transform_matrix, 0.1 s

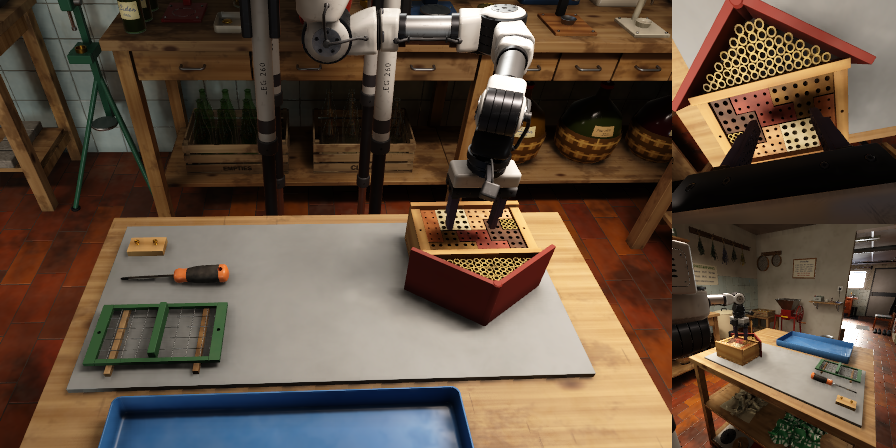R 651 250 139, 1 0 -100, 0 -100 0, 68. Base. Camera 1328 -45 754, -74 5 -67, 5 100 2
matrix: 1.000 -0.002 0.015 0.651 -0.002 -1.000 0.001 0.250 0.015 -0.001 -1.000 0.139; gripper: 0.068
base: 0.000 0.000 0.000

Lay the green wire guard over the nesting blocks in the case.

matrix: 0.997 -0.002 0.078 0.661 -0.001 -1.000 0.000 0.203 0.078 0.000 -0.997 0.147; gripper: 0.064
